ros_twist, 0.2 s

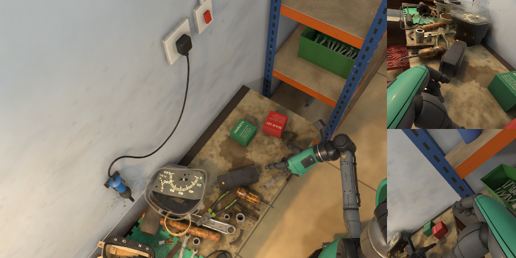R 524 -51 254, -27 93 -25, 96 28 -1, 96, tips 15 -12 123, 21 106 124, 4 106 125, -13 107 122, -28 104 102. L 468 344 25, 55 50 -67, 66 -75 -1, 66, tips 15 8 124, 16 -102 125, 6 -43 74, -10 -40 66, -22 -39 60. Camera 7 550 1165, 47 5 -88, -12 -99 -12

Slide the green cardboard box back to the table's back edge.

right_twist: {linear: {x: 0.000, y: 0.000, z: 0.000}, angular: {x: 0.00, y: 0.00, z: 0.00}}
right_gripper: {position: 0.096}
right_thumb: {thumb_x: 0.000, thumb_y: 0.000, thumb_z: 0.000}
right_index: {index_x: 0.000, index_y: 0.000, index_z: 0.000}
right_middle: {middle_x: 0.000, middle_y: 0.000, middle_z: 0.000}
right_ring: {ring_x: 0.000, ring_y: 0.000, ring_z: 0.000}
right_little: {little_x: 0.000, little_y: 0.000, little_z: 0.000}
left_twist: {linear: {x: 0.042, y: 0.030, z: 0.039}, angular: {x: -0.03, y: 0.12, z: -0.59}}
left_gripper: {position: 0.066}
left_thumb: {thumb_x: 0.000, thumb_y: 0.000, thumb_z: 0.000}
left_index: {index_x: 0.000, index_y: 0.000, index_z: 0.000}
left_middle: {middle_x: 0.000, middle_y: 0.000, middle_z: 0.000}
left_ring: {ring_x: 0.000, ring_y: 0.000, ring_z: 0.000}
left_little: {little_x: 0.000, little_y: 0.000, little_z: 0.000}
